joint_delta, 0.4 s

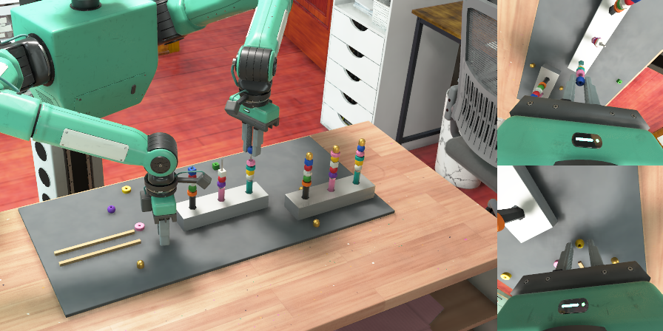R joints 113 36 -122 97 -73 70 -6, 618 -209 34, 0 1 -100, 85 -52 0, 29. L joints 121 14 -117 80 -57 78 -32, 641 34 169, 1 -1 -100, -100 -5 -1, 17. Torso joints 675. Camera 1613 -985 1035, -58 60 -54, 70 71 4

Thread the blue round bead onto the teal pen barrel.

R492499496500492490502500 L491505492520489479511498
